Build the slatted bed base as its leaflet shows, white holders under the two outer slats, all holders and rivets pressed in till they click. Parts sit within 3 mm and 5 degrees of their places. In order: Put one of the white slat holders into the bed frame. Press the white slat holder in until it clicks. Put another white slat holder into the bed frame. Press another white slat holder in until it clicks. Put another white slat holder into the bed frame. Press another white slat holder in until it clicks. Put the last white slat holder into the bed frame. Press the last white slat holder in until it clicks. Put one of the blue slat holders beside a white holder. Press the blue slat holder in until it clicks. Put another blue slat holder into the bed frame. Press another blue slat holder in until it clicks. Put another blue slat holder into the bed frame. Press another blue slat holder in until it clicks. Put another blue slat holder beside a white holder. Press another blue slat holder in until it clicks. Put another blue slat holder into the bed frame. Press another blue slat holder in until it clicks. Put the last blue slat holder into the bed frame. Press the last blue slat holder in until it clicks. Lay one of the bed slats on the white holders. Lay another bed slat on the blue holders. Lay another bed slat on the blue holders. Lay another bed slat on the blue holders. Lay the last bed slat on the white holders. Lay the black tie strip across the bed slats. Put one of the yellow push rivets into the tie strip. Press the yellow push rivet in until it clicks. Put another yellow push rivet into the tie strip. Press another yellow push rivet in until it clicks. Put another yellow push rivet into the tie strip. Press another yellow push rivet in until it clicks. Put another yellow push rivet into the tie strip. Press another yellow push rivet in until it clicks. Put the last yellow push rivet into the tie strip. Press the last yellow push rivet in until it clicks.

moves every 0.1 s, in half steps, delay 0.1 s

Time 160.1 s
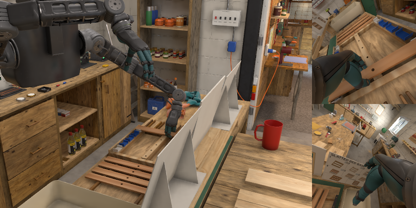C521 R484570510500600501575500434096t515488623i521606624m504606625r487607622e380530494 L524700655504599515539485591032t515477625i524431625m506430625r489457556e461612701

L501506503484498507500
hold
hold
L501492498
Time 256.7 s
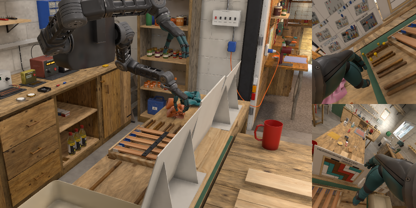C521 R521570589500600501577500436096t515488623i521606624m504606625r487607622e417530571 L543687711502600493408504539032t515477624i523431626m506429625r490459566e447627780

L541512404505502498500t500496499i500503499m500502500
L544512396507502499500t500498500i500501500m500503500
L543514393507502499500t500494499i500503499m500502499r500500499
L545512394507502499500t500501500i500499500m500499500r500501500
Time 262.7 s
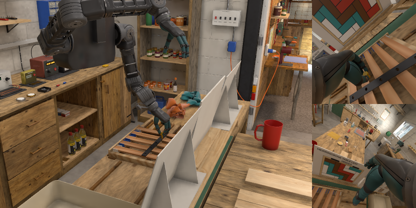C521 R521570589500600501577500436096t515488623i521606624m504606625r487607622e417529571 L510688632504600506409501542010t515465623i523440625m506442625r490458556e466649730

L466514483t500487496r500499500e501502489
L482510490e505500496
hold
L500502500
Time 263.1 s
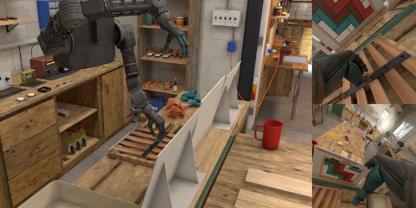C521 R521570589500600501577500436096t515488623i521606624m504606625r487607622e417530571 L504690629503600506409501542010t515466623i523440625m506442625r490457556e467650728

hold
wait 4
L500502500
L498506499501500498500
L498508499
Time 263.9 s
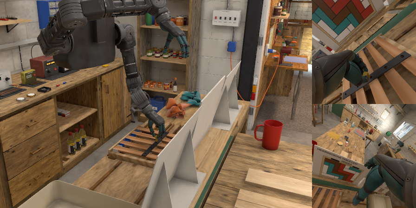C521 R521570589500600501577500436096t515488623i521606624m504606625r487607622e417530571 L504691629503600506409500542010t515466623i523440625m506442625r490457556e467650728

L498506499
L500506500
L499508502
L500510500
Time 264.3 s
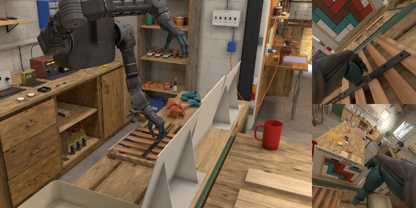C521 R521570589500600501577500436096t515488623i521606624m504606625r487607622e417530571 L503692629504600506409501542010t515466623i523440625m506442625r490457556e467650728

L502510501
L503508499
L502508501
hold
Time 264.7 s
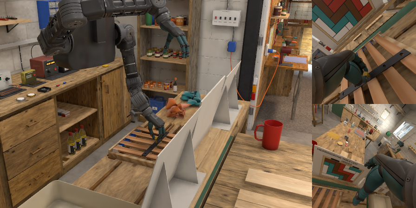C521 R521570589500600501577500436096t515488623i521606624m504606625r487607622e417530571 L504694629504600506409501542010t515466623i523440625m506442625r490457556e467650728

hold
hold
L500506500
L500510500
L499512502
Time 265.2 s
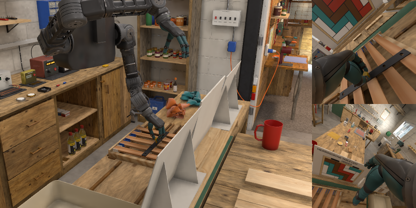C521 R521570589500600501577500436096t515488623i521606624m504606625r487607622e417530571 L504694629504600506409501542010t515466623i523440625m506442625r490457556e467650728

L499514502
L501514503
L499514502
L499514502
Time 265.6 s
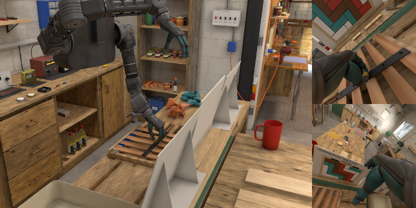C521 R521570589500600501577500436096t515488623i521606624m504606625r487607622e417530571 L504696629504600506409501542010t514466623i523441625m506442624r490457556e467650728

L499514502t501490497i499507498m500505498
L499508502t500496499i500502499m500502499
L498502504t500501500i500498500m500499500
L498500504t500503500i500496500m500496500
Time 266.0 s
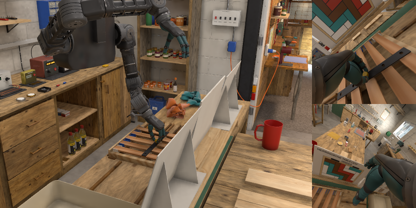C521 R521570589500600501577500436096t515488623i521606624m504606625r487607622e417530571 L504697629504600506409501542010t514467624i523441625m506442624r490457556e466650728

L499496502t500505500i500495500m500495500
L500484500
L503470499t501502500m500496500
L509472496t501501500i500498500m500497500r500502504
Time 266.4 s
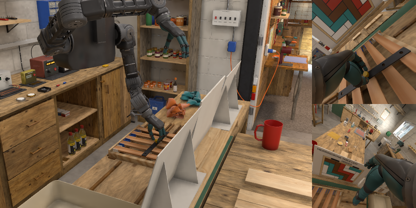C521 R521570589500600501577500436096t515488623i521606624m504606625r487607622e417530571 L504695629504600507409501542020t514471624i524436625m506437624r490457556e466650728

L518482492m500497501r500501505
L522492489t501501501r500501505
L522500489t500501501i500499501m501499501r500501505
L513510493r500501505
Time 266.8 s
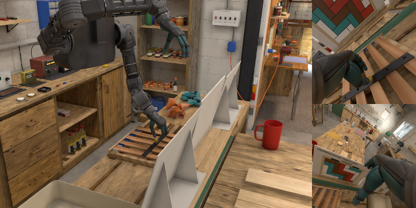C521 R521570589500600501577500436096t515488623i521606624m504606625r487607622e417530571 L507691628504600506409501542023t515472624i524434625m506434625r490458561e468649726

L505516498t500501500r500501504
L500520500
L500522500e505498503
L499526502
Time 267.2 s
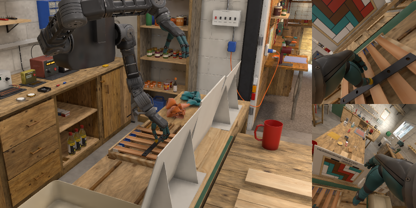C521 R521570589500600501577500436096t515488623i521606624m504606625r487607622e417530571 L509693627504600506409501542025t514473624i524433626m507434625r490460566e469649725

L497530505
L497526505t503498501
L498522504t503499501
Lt505498501
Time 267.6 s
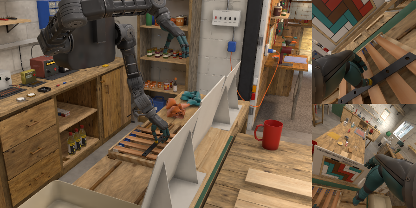C521 R521570589500600501577500436096t515488623i521606624m504606625r487607622e417529571 L509695626503600506409501542026t512474624i524433626m507434625r490460566e469649725

hold
Lt506497500
Lt507496500
hold
L496514507t508496500
L496506507
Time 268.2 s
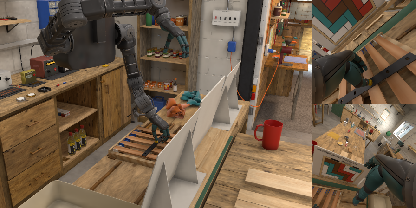C521 R521570589500600501577500436096t515488623i521606624m504606625r487607622e417530571 L509695626503600506409500542026t512475624i524433626m507434625r490460566e469649724

L497498505t508496500
L501492503
L514492512t503499500
L528494527t497502500
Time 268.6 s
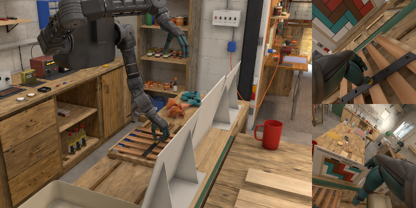C521 R521570589500600501577500436096t515488623i521606624m504606625r487607622e417530571 L509694627504600507409500542022t520470624i524433626m507434625r490460566e469649725

L544498545t495503500
L556500556
L567502569
L575500576e534480567
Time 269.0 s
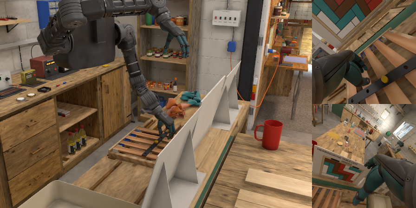C521 R521570589500600501577500436096t515488623i521606624m504606625r487607622e417529571 L518694637504600506409501542025t516473625i524433626m507434625r490460566e472648732

L578500577t499500500e538474569
L578498577498500499500
L576500578
L576500578
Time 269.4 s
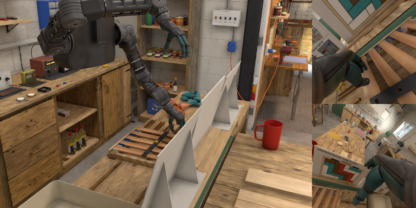C521 R521570589500600501577500436096t515488623i521606624m504606625r487607622e417529571 L534694653504600506409501542025t515473625i524433626m507434625r490460566e479643746

L577500576
L577500576
L573500575499500502500
L569500570e529462543
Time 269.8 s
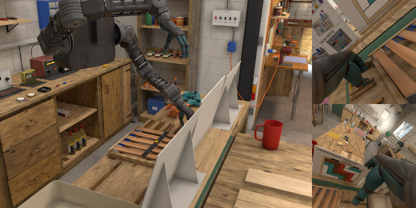C521 R521570589500600501577500436096t515488623i521606624m504606625r487607622e417529571 L550694669504600506409501542025t515473625i524433626m507434625r490460566e484637757

L560500561
L550502550
L535510535
L523518524
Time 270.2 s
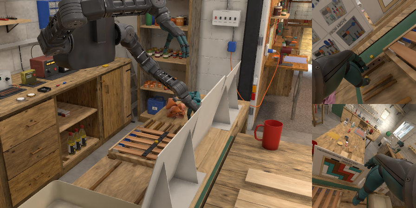C521 R521570589500600501577500436096t515488623i521606624m504606625r487607622e417530571 L562694681503600505409501542025t515473625i524433626m507434625r490460566e489630764

L513524514
L507522508
L502514501
hold
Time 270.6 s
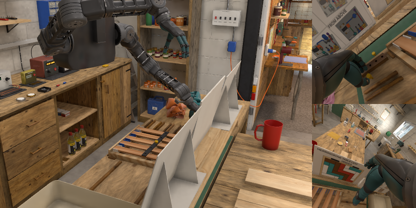C521 R521570589500600501577500436096t515488623i521606624m504606625r487607622e417530571 L565698683503600505409501542025t515473625i524433626m507434625r490460566e489630764

hold
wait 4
L500512500
L501522498
L501524498
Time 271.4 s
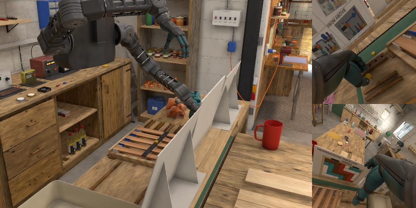C521 R521570589500600501577500436096t515488623i521606624m504606625r487607622e417530571 L565699683503600505409501542025t515473625i524433626m507434625r490460566e489630764

L502520501
hold
L500504500
hold
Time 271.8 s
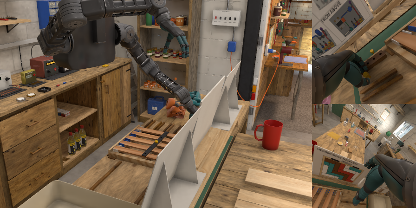C521 R521570589500600501577500436096t515488623i521606624m504606625r487607622e417530571 L565703683503600505409501542025t515473625i524433626m507434625r490460566e489631762

L500500500t500494500i500506500m500505500
hold
Li500507500m500506500
Lt500495500i500507500m500506500
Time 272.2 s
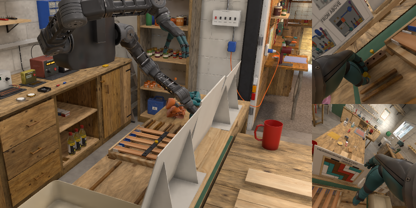C521 R521570589500600501577500436096t515488623i521606624m504606625r487607622e417530571 L565703683503600505409501542017t515469625i524437626m507437626r490460566e489631762

Lt500495500i500507500m500506500
Lt500497499i500503499m500502499
Lt501490496i499504497m499503497r500500498
Lt502483494i498506497m499506496r500500497
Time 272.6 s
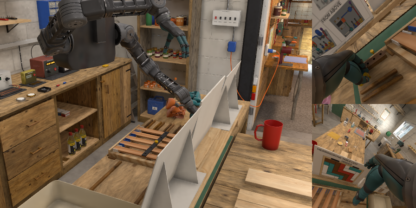C521 R521570589500600501577500436096t515488623i521606624m504606625r487607622e417530571 L565703683503600505409501542012t515468625i524442627m507441626r490460566e489631762

Lt502481494i498508497m499507497
Lt502483494i498509497m500508497r500500497
Lr500500497
Lt501485495
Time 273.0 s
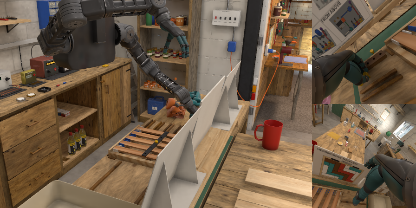C521 R521570589500600501577500436096t515488623i521606624m504606625r487607622e417530571 L565703683503600505409501542010t515465624i524441626m506441625r490460563e489631762

Lr500500497
L498492499
L497478496r500499497
L491464491
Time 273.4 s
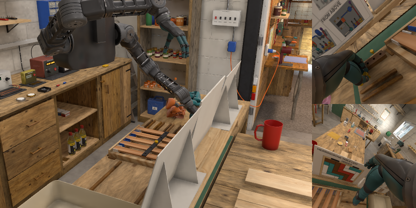C521 R521570589500600501577500436096t515488623i521606624m504606625r487607622e417530571 L565703683503600505409501542010t515466624i524442626m507441625r490460559e489631762

L481454480
L471454470500502500500r500499499
L464458462
L455470453500502500500
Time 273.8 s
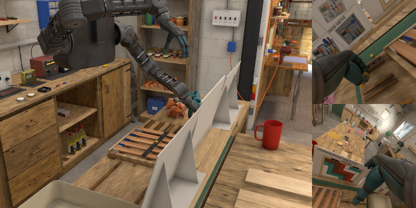C521 R521570589500600501577500436096t515488623i521606624m504606625r487607622e417530571 L561694679504600505410501543010t515466624i524442626m507441625r490458557e489630764

L445484442500504500500r499499499
L435494435500506500500e489524471
L427496425500506500500e486528463
L423496421500506500500
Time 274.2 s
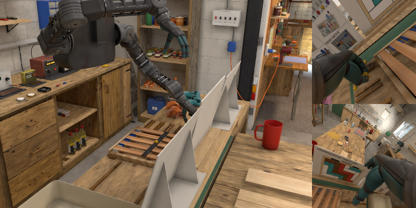C521 R521570589500600501577500436096t515488623i521606624m504606625r487607622e417530571 L550690668504600505411501545010t515466624i524442626m507441625r489457556e486634759

L420496417500506500500
L421496420500508500500
L421496420500508500500
L421498420500506500500
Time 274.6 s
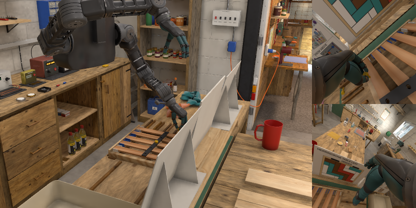C521 R521570589500600501577500436096t515488623i521606624m504606625r487607622e417530571 L534689652504600505413502549010t515466624i524442626m507441625r489457556e482641749

L420496417500506500500e477522437
L421496420500508500500e479518438
L423494421498508499500e476518436
L423498424500506500500e474516435
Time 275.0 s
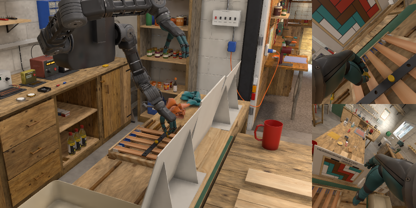C521 R521570589500600501577500436096t515488623i521606624m504606625r487607622e417529571 L518688635505600505415502553010t515466624i524442626m507441625r489457556e477646736

L429496426500506500500e476512436
L439500437e486506447
L448506449499504502500e503500458
L463512464e510496469
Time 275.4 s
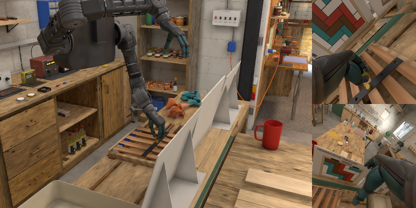C521 R521570589500600501577500436096t515488623i521606624m504606625r487607622e417530571 L503688620506600504418502557010t515466624i524442626m507441625r489457556e472649723

L477514476e504498480
L486512488
hold
hold
